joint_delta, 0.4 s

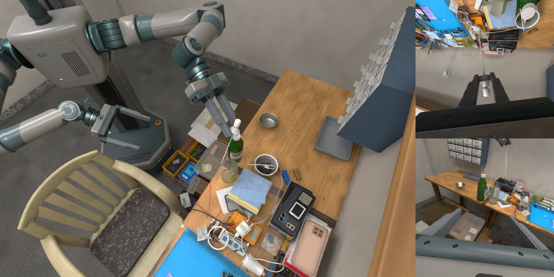R joints 83 7 -92 116 -151 46 -118, 500 289 204, 31 85 -42, 94 -34 0, 128. L joints 122 80 -105 109 -127 65 -103, 678 608 371, 81 31 -49, -51 80 -32, 31. Torso joints 613. Camera 998 509 884, -51 4 -86, 20 98 -7

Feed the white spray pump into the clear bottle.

R496500498500496500500500 L503500477514493489296497 T503
